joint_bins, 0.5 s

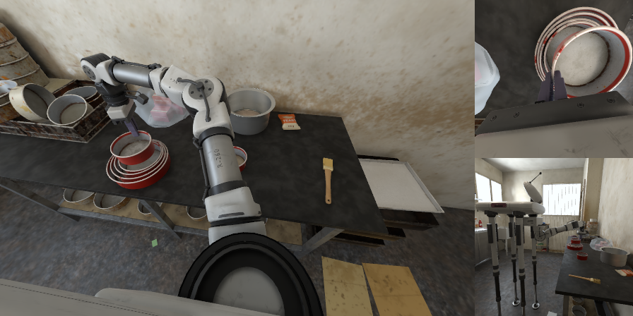R joints -15 107 -100 63 113 -92 146, 671 458 904, -7 -2 -100, -94 -33 7, 5. Torso joints 539. Base. Head 8 50. Camera 246 11 1326, 64 9 -77, 14 -99 0

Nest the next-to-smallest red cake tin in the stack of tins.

129 123 127 131 124 133 131 0 128 128 128 128 128 128
